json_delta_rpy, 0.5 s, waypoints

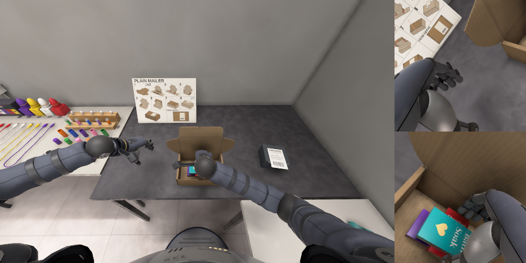R 441 -11 70, 0 0 -100, 100 0 0, 72, tips 15 3 124, 21 90 125, 4 90 125, -13 91 122, -27 92 108. L 457 243 142, 0 0 -100, -91 41 0, 70, tips 15 -4 124, 21 -89 126, 4 -89 125, -12 -90 122, -28 -92 108. Base. Head 0 48. Camera 129 0 672, 67 0 -74, 0 -100 0

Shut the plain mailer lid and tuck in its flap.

{"right": {"position": {"x": 0.3, "y": 0.1, "z": 47.0}, "rotation": {"roll": -0.1, "pitch": 0.1, "yaw": 0.0}, "thumb": {"thumb_x": 0.0, "thumb_y": 1.0, "thumb_z": 0.0}, "index": {"index_x": 0.0, "index_y": 0.2, "index_z": 0.0}, "middle": {"middle_x": -0.1, "middle_y": 0.3, "middle_z": 0.0}, "ring": {"ring_x": 0.0, "ring_y": -0.1, "ring_z": 0.0}}, "left": {"position": {"x": 0.2, "y": -0.1, "z": 0.1}, "grip": 0.73, "thumb": {"thumb_x": 0.1, "thumb_y": -0.1, "thumb_z": 0.0}, "index": {"index_x": -0.1, "index_y": 0.3, "index_z": -0.1}, "middle": {"middle_x": 0.1, "middle_y": 0.7, "middle_z": 0.1}, "ring": {"ring_x": 0.0, "ring_y": -0.2, "ring_z": 0.0}, "little": {"little_x": 0.0, "little_y": 0.2, "little_z": 0.1}}, "base": {"forward": 0.1, "left": 0.0, "turn_left": 0.0}}
